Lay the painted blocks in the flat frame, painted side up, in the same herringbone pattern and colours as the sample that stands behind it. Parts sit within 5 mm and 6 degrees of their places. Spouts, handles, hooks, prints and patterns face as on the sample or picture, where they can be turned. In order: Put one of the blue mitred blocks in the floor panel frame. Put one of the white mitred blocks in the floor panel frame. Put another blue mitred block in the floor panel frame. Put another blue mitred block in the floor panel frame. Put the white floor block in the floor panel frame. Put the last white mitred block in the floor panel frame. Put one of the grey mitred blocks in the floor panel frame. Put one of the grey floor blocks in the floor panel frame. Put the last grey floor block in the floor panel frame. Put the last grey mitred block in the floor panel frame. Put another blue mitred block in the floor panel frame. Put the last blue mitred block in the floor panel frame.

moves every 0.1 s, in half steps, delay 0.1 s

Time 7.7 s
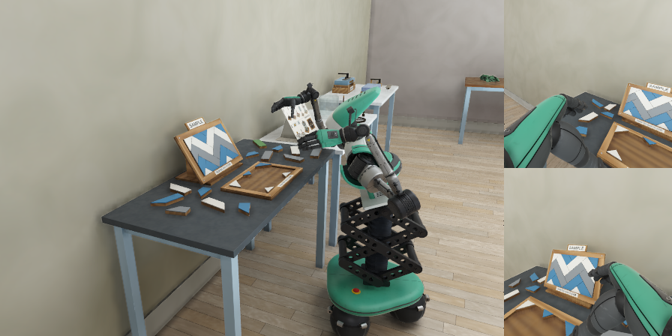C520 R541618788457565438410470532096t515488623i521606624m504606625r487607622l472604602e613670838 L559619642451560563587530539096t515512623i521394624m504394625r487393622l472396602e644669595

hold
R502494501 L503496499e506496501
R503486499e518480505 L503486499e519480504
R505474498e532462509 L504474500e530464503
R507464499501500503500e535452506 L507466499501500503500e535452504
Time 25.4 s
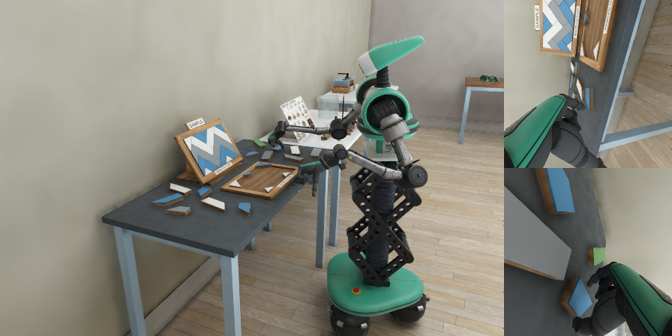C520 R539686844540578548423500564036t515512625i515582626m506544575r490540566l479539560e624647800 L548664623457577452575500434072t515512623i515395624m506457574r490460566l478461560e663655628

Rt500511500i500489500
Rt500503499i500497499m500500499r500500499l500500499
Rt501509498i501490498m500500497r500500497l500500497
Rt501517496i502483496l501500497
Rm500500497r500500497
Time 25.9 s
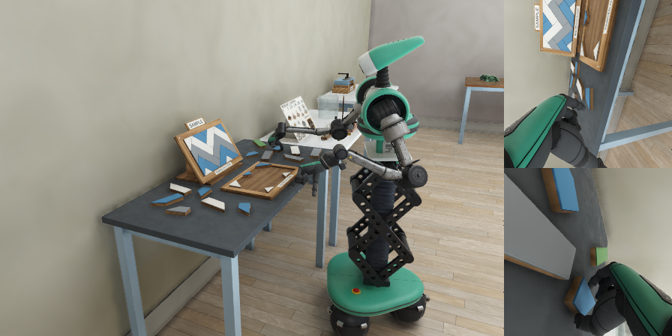C520 R540687844540578548423500564028t515517624i515576625m506544572r490540564l479539557e624647800 L548664623457577452575500434072t515512623i515395624m506457574r490460566l478461560e663655628

Rt501520496i502480496m500500497r500500497l501501497
Rm500500497r500500497
Rm500500497r500500497l500500498
Rm500500497r500500497l500500498
hold
Rm500500497r500501497l500501498
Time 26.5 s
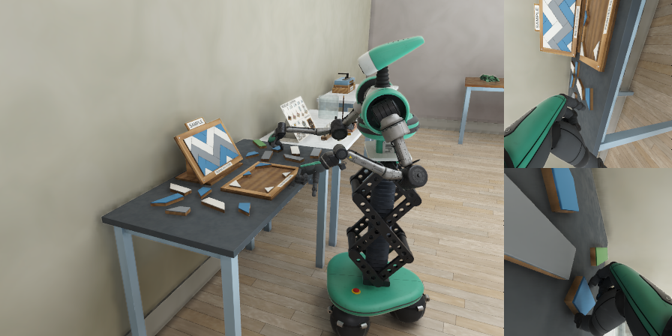C520 R540687844540578548423500564028t515517624i515576625m506544567r490540559l479540553e624647800 L548664623457577452575500434072t515512623i515395624m506457574r490460566l478461560e663655628

hold
R500492500m500500497
R500480500m500501498r499501499l500501499
R504464500
R513452501
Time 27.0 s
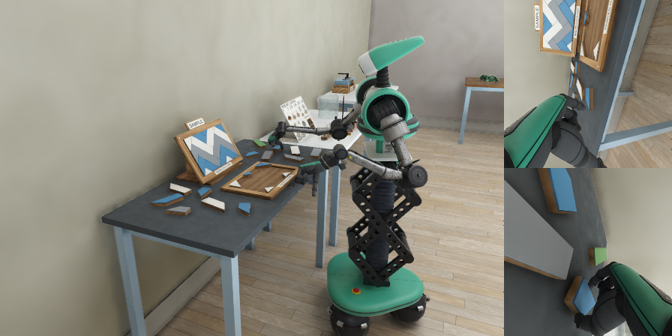C520 R539685844540578548423500564028t515517624i515576625m506544563r490541557l479541552e624647800 L548664623457577452575500434072t515512623i515395624m506457574r490460566l478461560e663655628

R539448504r500502499
R568452506
R596468509499500497500
R617488509
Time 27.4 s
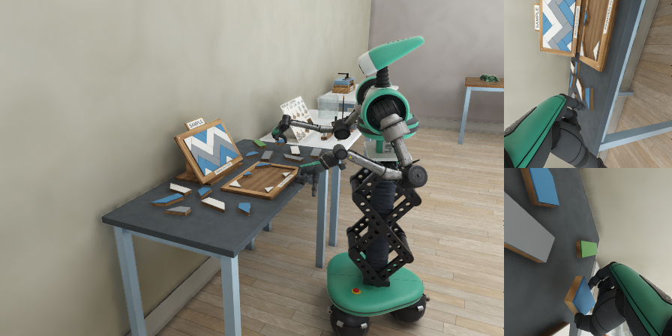C520 R550674845540578549423500563028t515517624i515576625m506545563r490543556l478542551e636650806 L547664623457577452575500434072t515512623i515395624m506457574r490460566l478461560e663655628

R626498509e619512533
R628500510
R621500509
R611500508
